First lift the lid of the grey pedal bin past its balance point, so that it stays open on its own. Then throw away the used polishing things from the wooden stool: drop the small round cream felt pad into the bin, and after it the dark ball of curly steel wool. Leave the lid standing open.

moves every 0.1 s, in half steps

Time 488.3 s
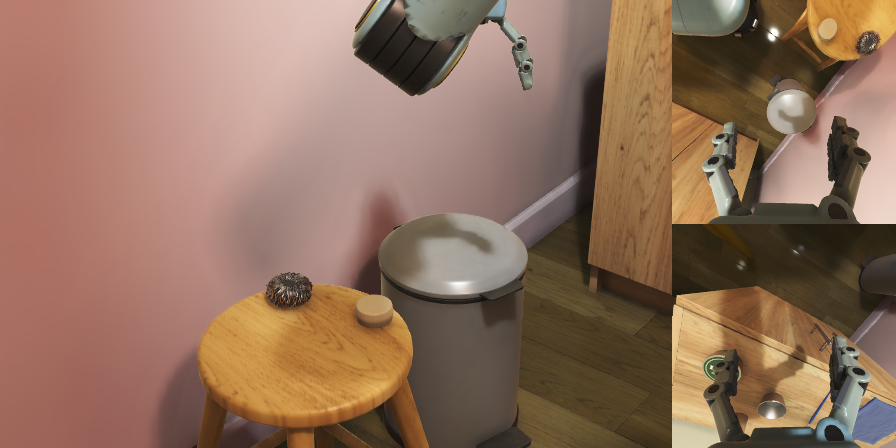C530 R709600593500600500402500520104e694568520 L538637565500600499402500520104e513590491

hold
R499500498510500498500 L503514503504506505500
R499500498524500496500 L509538507509516514495
R497500491531500493500 L514558510514522520500
R495496485531500493500 L517566513518526525500
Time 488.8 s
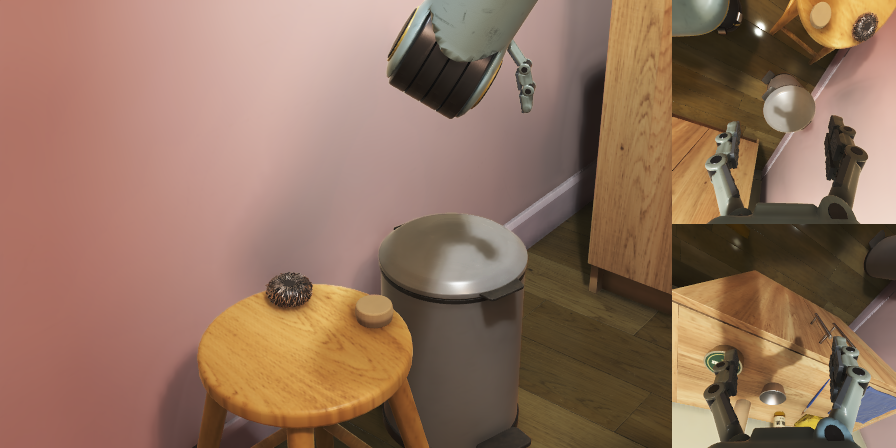C530 R709600592503599515402500520104e693576515 L539645567491599506405489530099e521595488

R489496476530500493500 L516570515520528527500
R487496471528500494500 L518572515520530527495
R485496465524500496500 L516572515520528527500
R484494463522500496500 L516570515520528527497
R486496461519500495500 L516570515518528527500
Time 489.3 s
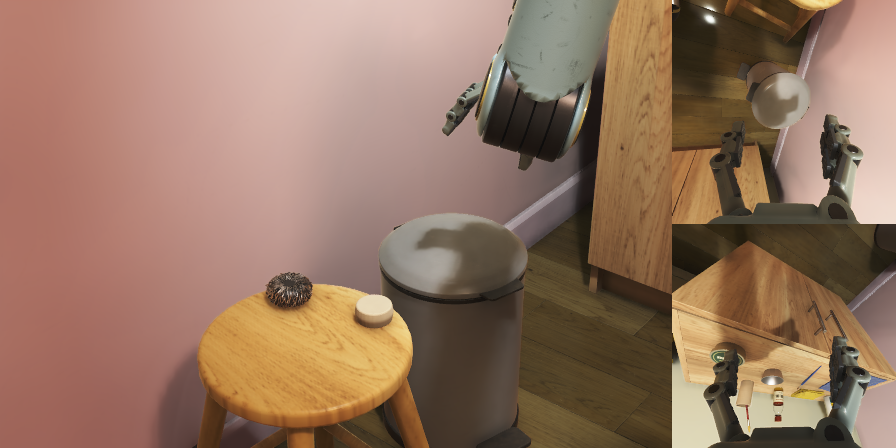C530 R705598584508593537402500520104e688589501 L543663571473593526420463548091e541604479

R486496461518500496500 L518570515518530527500
R484496463514500497500 L521570516520530525500
R486496467510500498500 L520570514520530525495
R490498472508500499500 L518570515520528527500
R492498477506500500500 L520570514520528527500
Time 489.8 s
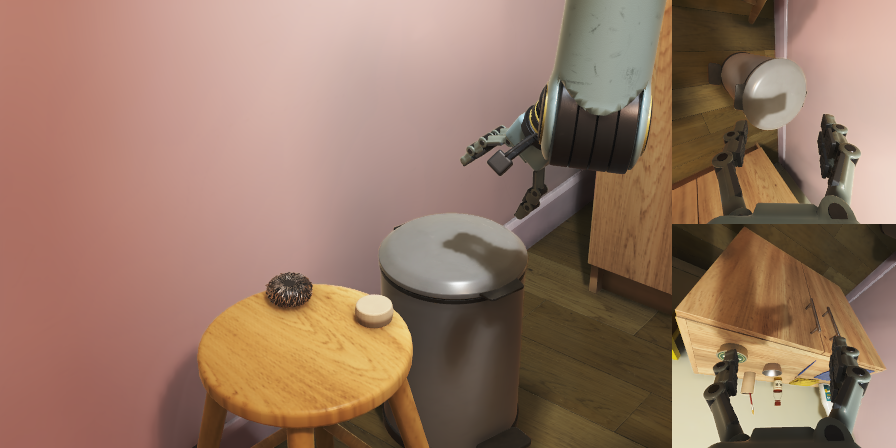C530 R702597576510588547402500520104e683597490 L548681575463580547445440558086e554606474

R494498483504500499500 L520566514520528525500
R496498489502500499500 L520560514516526522500
R498500494502500499500 L516544509512520515500
R499500498 L510522503505510507497
hold
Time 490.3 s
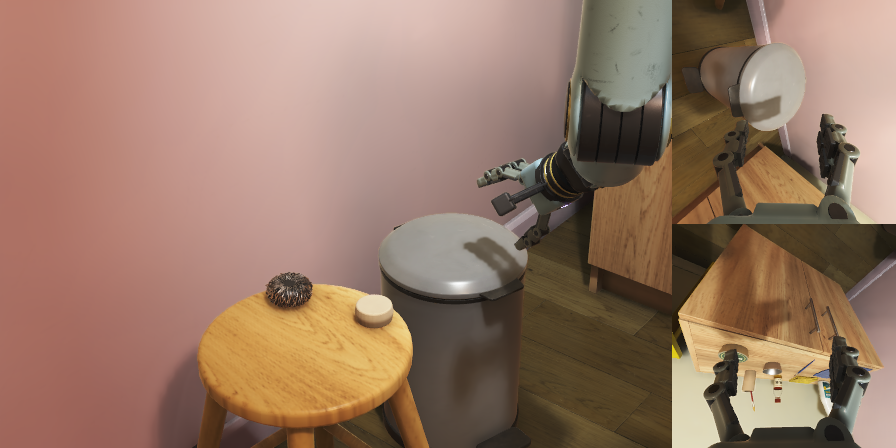C530 R701597574510587549402500520104e682598487 L551691577461570561463428559083e561607478

hold
L500500500
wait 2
R500502500 L500502500
R500512500e500510500 L499510498e500510500
R499528498e500526500 L499526498e499526498
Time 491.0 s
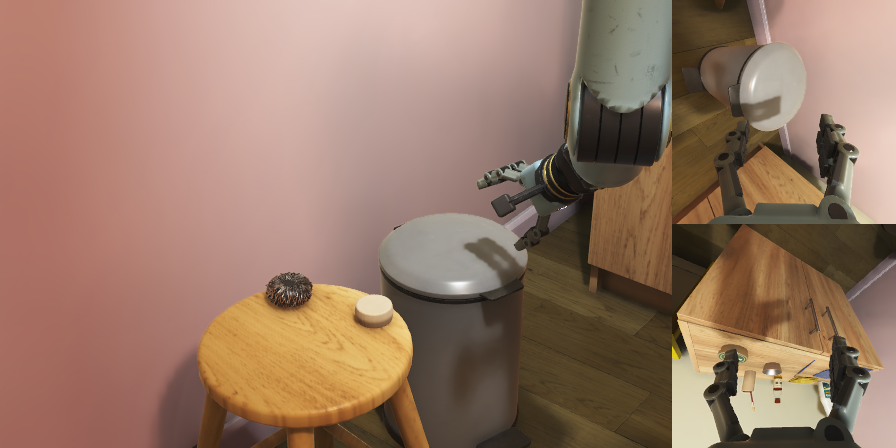C530 R701599574510587549402500520104e682599487 L551693577462570561463428559083e561607478

R499544498e498544501 L499544496e499542498
R500554500e500552500 L499556498e501548504
R500556500500500500500e500552500 L499556498e501548504
R500554500e500550500 L499552498e501546504
R500546500e499548504 L500544500e500546500
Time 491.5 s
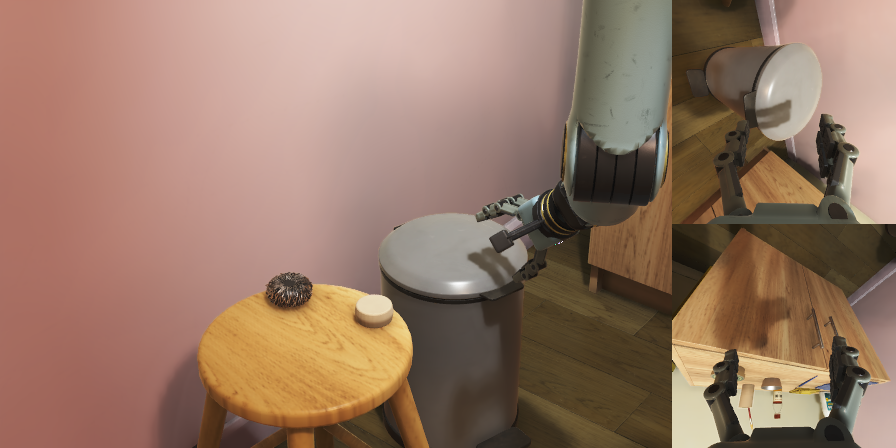C530 R701612574510587548402500520104e681611487 L551706576462570560463428559083e561618479

R500544500e499548504 L500544500e500546500
R500542500e499548504 L501544502e500546500
R500540500e500548506 L501540502e499546498
R500532500e500546511 L501532504e500546494
R500520500e501536515 L501520502e498538490
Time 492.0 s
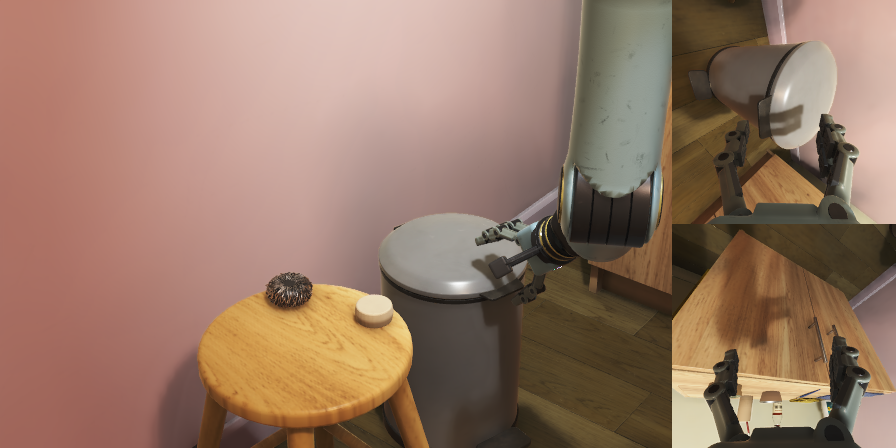C530 R701622574510587548402500520104e681623488 L551716577462570561463428559083e561630478

R500504500 L501506502
hold
hold
hold
hold
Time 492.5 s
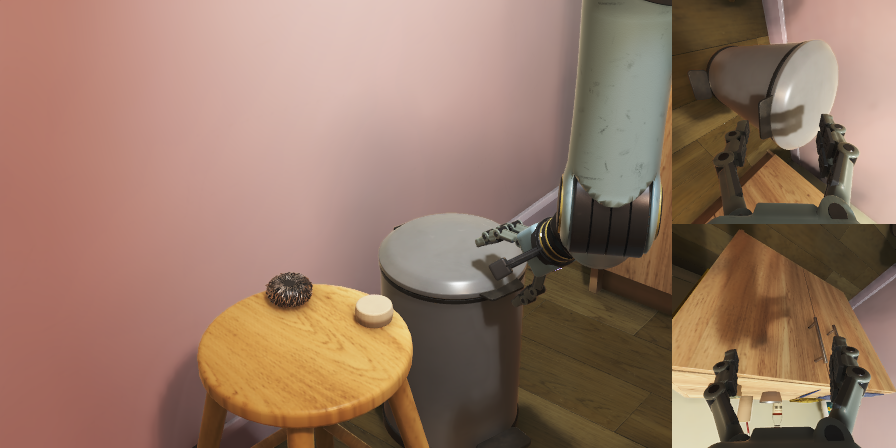C530 R701622574510587549402500520104e681625489 L551716577462570561463428559083e561632477

L494514513
L488528526
L483536534
L485530529500500500500
L492502518
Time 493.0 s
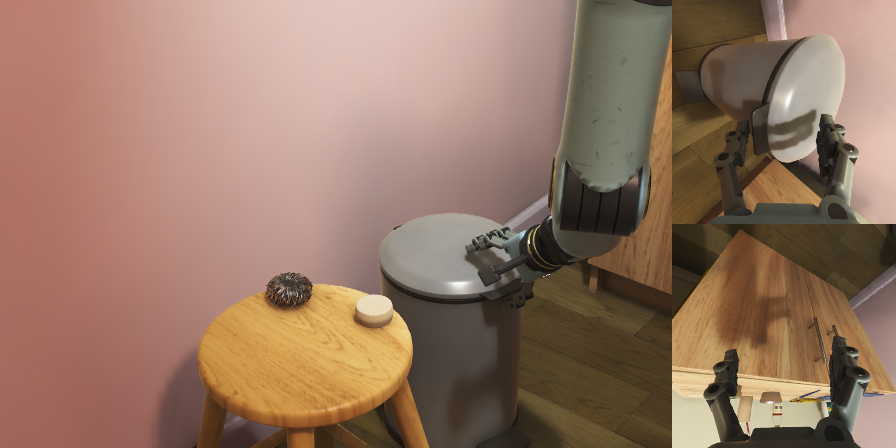C530 R701622574510587548402500520104e681625489 L548723583461569561463428559083e560632487

L498470507
L498434501
L495410504
L490392512
L484384521
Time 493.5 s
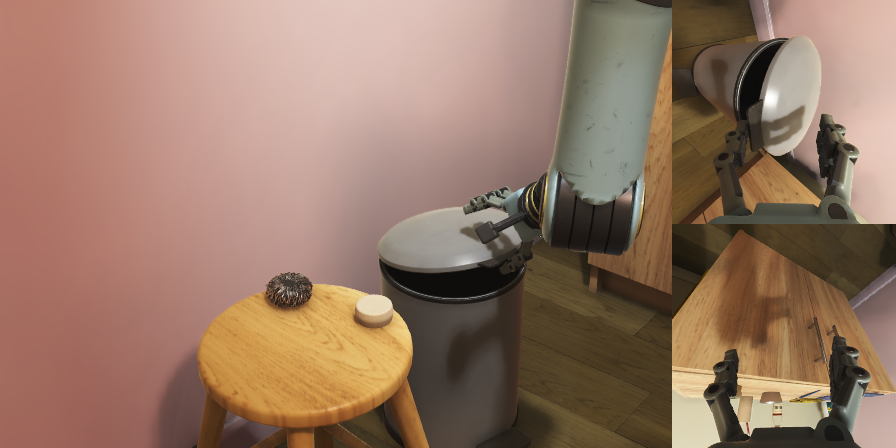C530 R701622574510587548402500520104e681625489 L547704585462570560463429559083e557632479

L477384532497500499500
L475388541492500495486
L468396552486500492500
L463404562483500489472
L454414572483500489500
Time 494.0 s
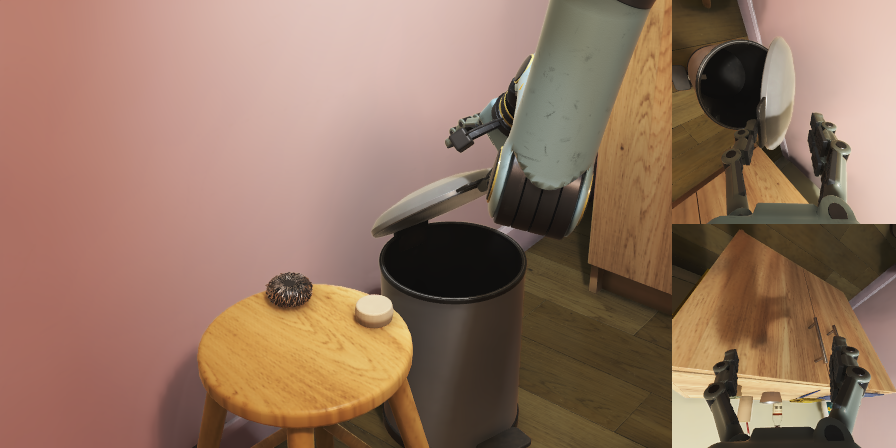C530 R701622574510587549402500520104e681625489 L540678596467578553458437566058e545630486

L448424581483500489477
L444438586481500490500
L442448591481500488478
L441462594481500490500
L442472591484500491485
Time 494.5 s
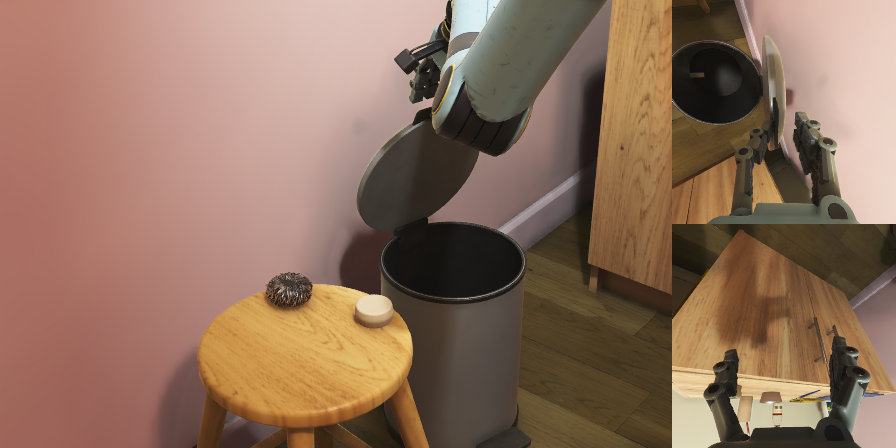C530 R701622574510587549402500520104e681625489 L526665618475588539453453575027e533620514

L452484577488500491500
L461490561491500493500
L470496547494500496500
L476496541495500498500
L485498524
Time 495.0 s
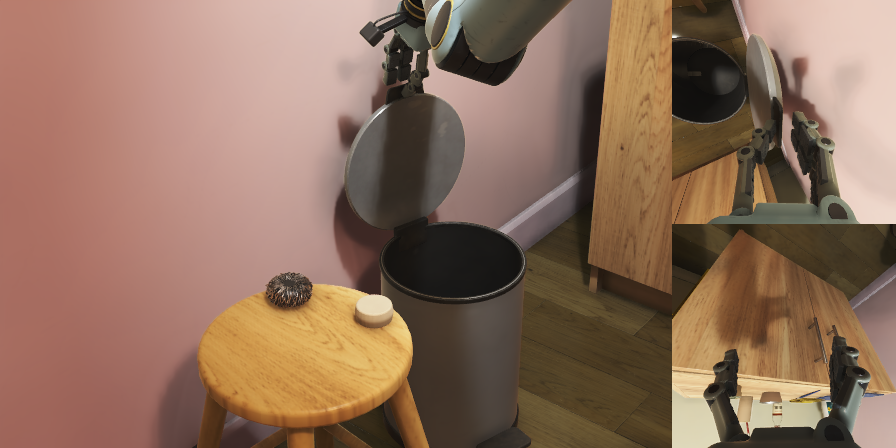C530 R701622574510587549402500520104e681625489 L517664632480592532450462578022e535607533

hold
hold
L500500500500500500500
L500500500
hold
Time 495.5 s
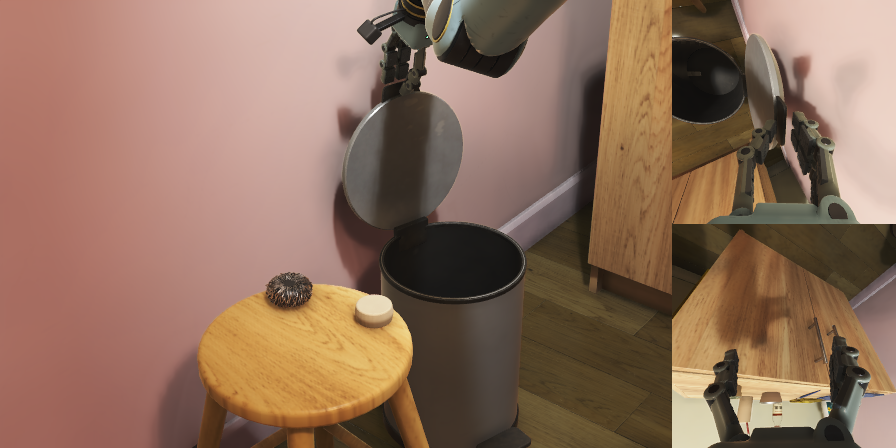C530 R701622574510587548402500520104e681625489 L517664633480593532450462578022e535606535

hold
hold
L506478483497500499500
L513460461495500498503
L508466429492500496500
L499494404491500493500
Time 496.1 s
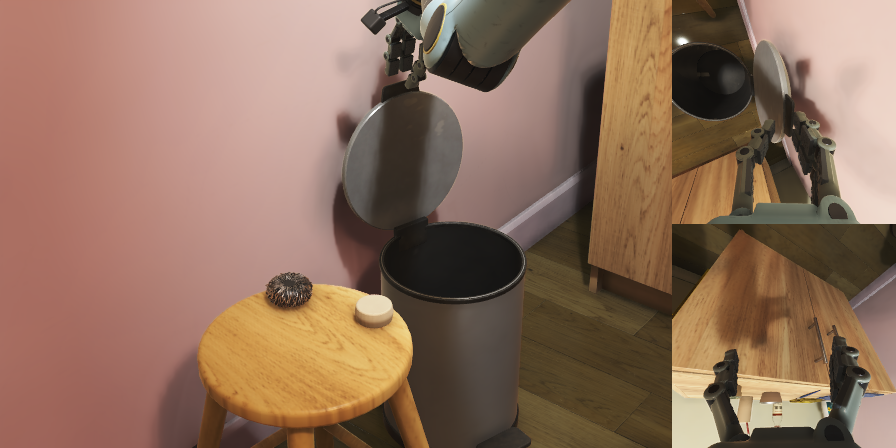C530 R701622574510587548402500520104e681625489 L519658626481593530450464579025e531609529

L489516389489500493500
L485524384488500491504
L484530380486500492500
L483534378486500492504
L484536380486500492500
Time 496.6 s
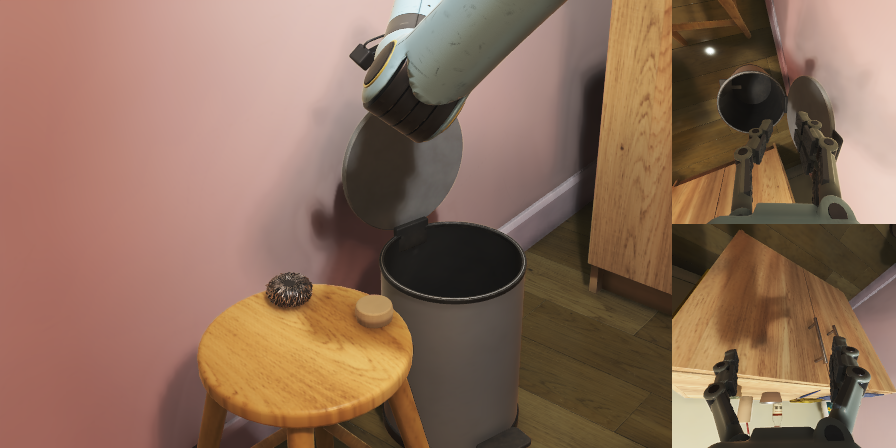C530 R701622574510587548402500520104e681625489 L515664598486597522448474582033e513611507

L482536381488500491509
L480536382488500491500
L478538382486500492513
L479540384486500492500
L479542384488500491513
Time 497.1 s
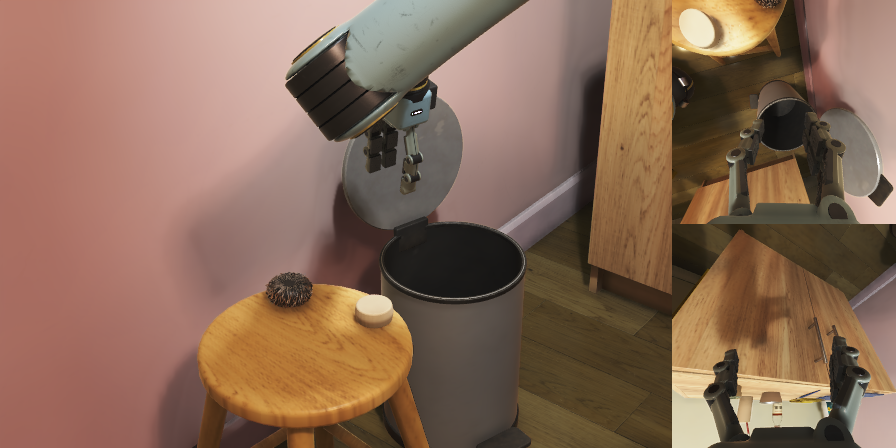C530 R701622574510587548402500520104e681625489 L510673570492599513447485584052e495599487

L479542384488500491500
L477542385486500492513
L478544387486500492500
L479542389489500493509
L481534402489500493500
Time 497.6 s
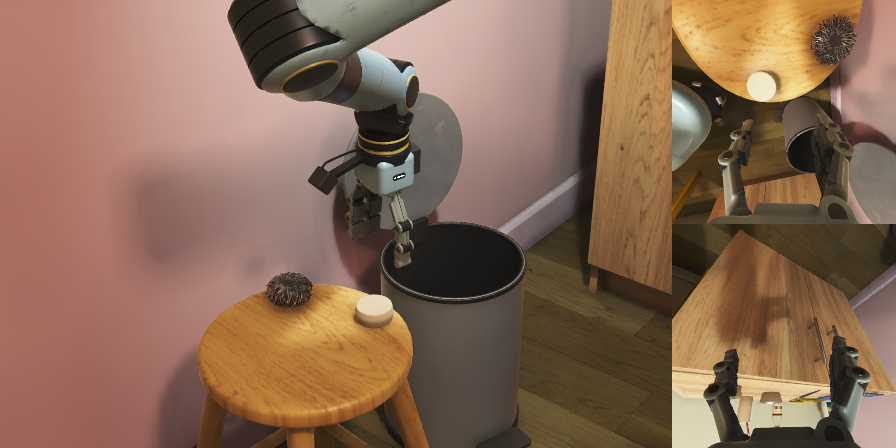C530 R701622574510587548402500520104e681625489 L505684542498600504447496585076e484582477

L485526424492500495500
L491514458
L496506482
hold
hold
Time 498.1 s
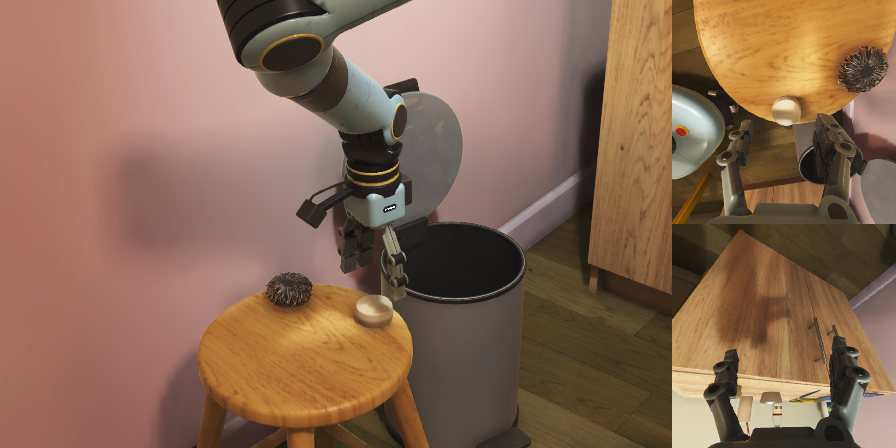C530 R701622574510587548402500520104e681625489 L503687531500600500447500585076e482577475

hold
L497526503
L493552505498498501494
L495564504
L497554503
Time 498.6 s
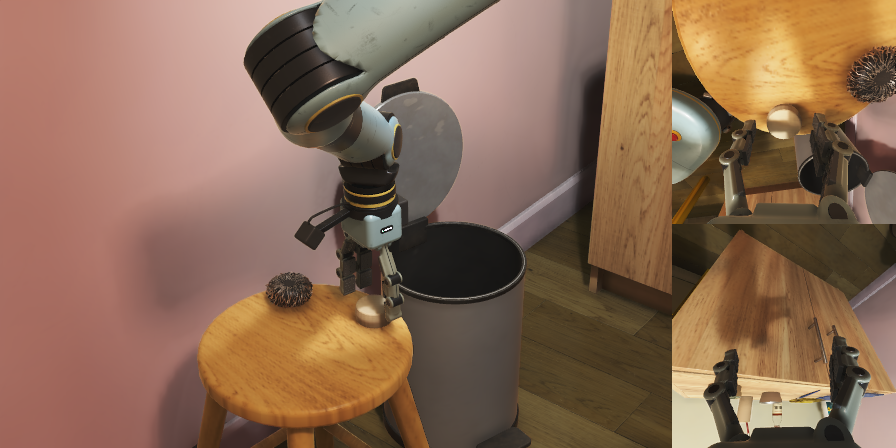C530 R701622574510587548402500520104e681625489 L502697532500600499446501584070e489590470

L499532503
L500512500
hold
L502500499502500499463
L500500500
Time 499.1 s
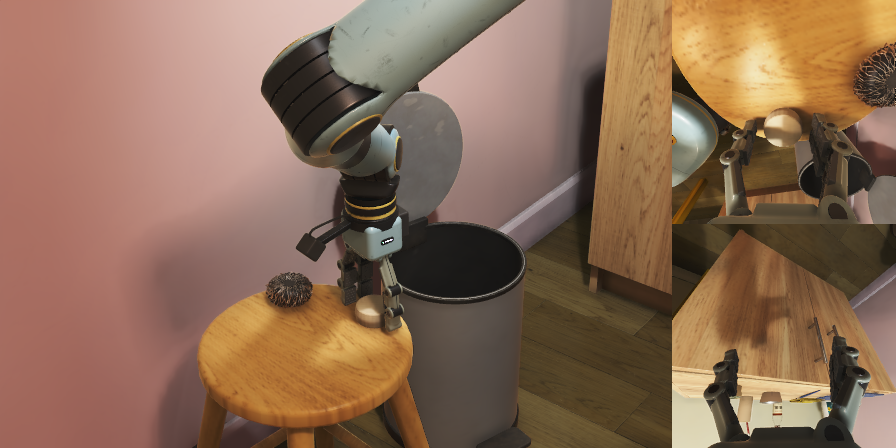C530 R701622574510587548402500520104e681625489 L502700532500600500446500584064e492595469

L500500500500500500500
hold
L500498500
hold
L500494500
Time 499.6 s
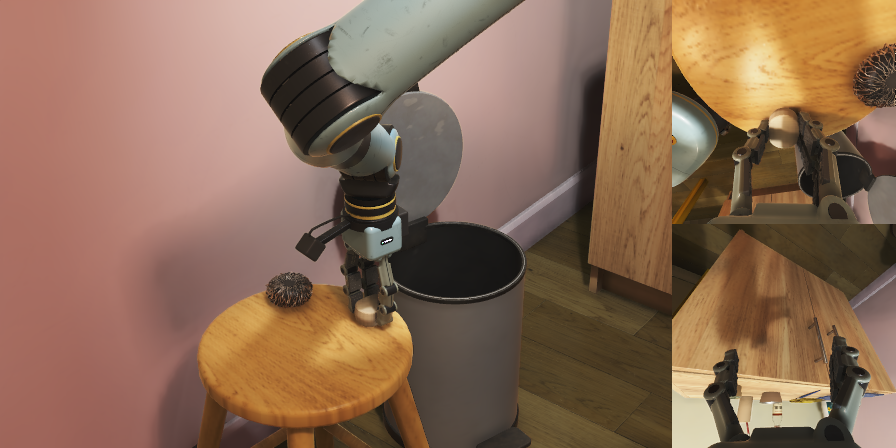C530 R701622574510587548402500520104e681625489 L502700532500600499446501584034e492595469

L500476500
L499452498
L499438498
L500440500
L500462500
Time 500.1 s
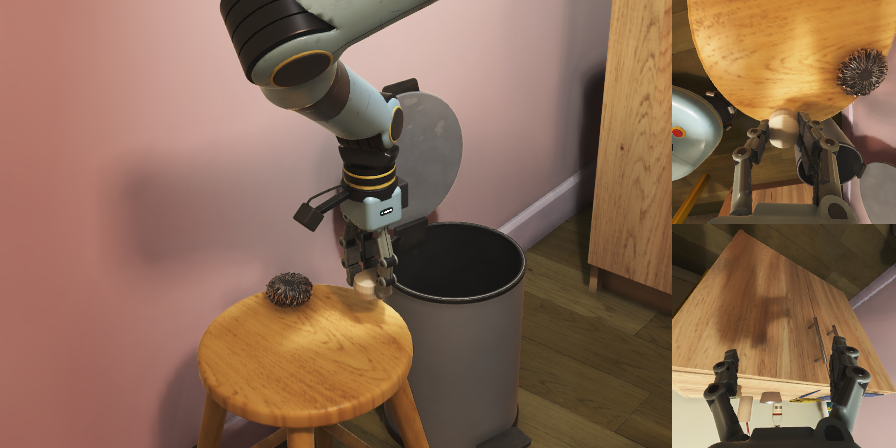C530 R701622574510587549402500520104e681625489 L502688532500600500446500584034e484580474

hold
hold
hold
L515498529503500501500
L528498558507500502500
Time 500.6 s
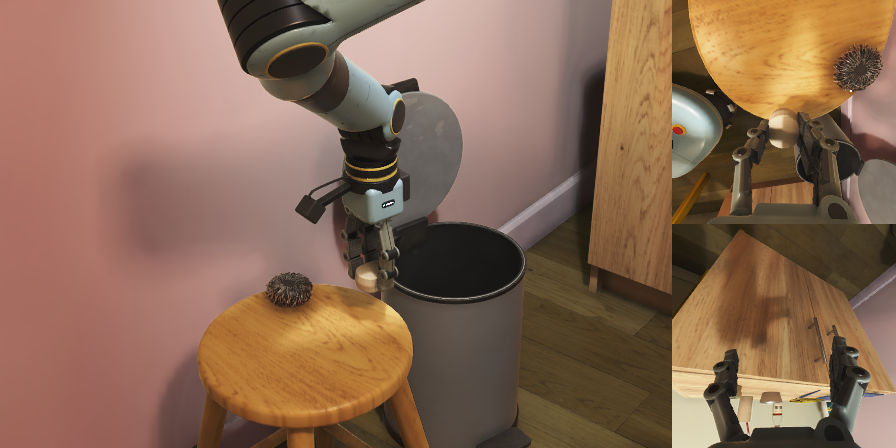C530 R701622574510587548402500520104e681625489 L502687534500600500446500584034e483579476

L542500587511500502500
L546502598514500503500
L552500607517500505500
L552500607517500505500
L552500607517500505500
